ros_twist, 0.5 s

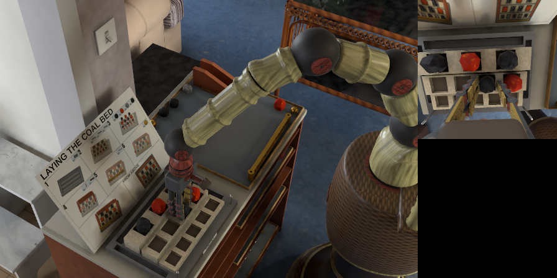R 620 267 74, 1 -1 -100, -25 -97 0, 46. Base. Camera 297 1135 1369, 18 -65 -73, -96 -28 1

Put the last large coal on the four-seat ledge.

twist: {linear: {x: 0.006, y: -0.010, z: 0.060}, angular: {x: 0.00, y: 0.00, z: 0.00}}
gripper: {position: 0.049}
cmd_vel: {linear: {x: 0.000, y: 0.000}, angular: {z: 0.000}}
